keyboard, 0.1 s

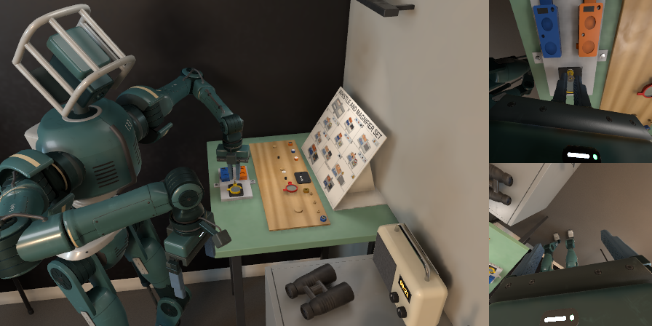R -127 644 609, 0 100 0, -43 0 -90, 110. L -71 847 1249, 0 100 0, 99 0 -15, 13. Base. Camera 904, -2 54 84, 100 4 0

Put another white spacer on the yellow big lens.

L> f3 x2
